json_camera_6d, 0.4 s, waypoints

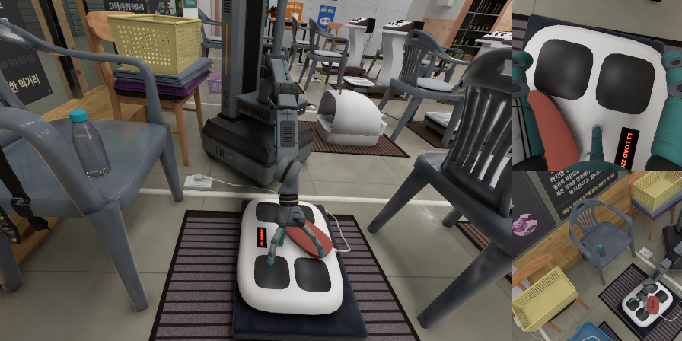R 109 254 719, 4 100 3, -96 3 29, 142, tips 0 -91 141, 80 46 141, -78 45 142. Camera 799, 9 -82 -57
{"arm": {"position": [0.109, 0.254, 0.719], "rotation": [-0.293, 0.046, -0.955, -0.955, 0.032, 0.294], "gripper": 0.142, "thumb": [0.000, -0.091, 0.141], "index": [0.080, 0.046, 0.141], "middle": [-0.078, 0.045, 0.142]}}

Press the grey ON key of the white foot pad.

{"arm": {"position": [0.109, 0.261, 0.722], "rotation": [-0.293, 0.039, -0.955, -0.955, 0.037, 0.294], "gripper": 0.142, "thumb": [0.000, -0.092, 0.141], "index": [0.080, 0.046, 0.141], "middle": [-0.080, 0.046, 0.141]}}
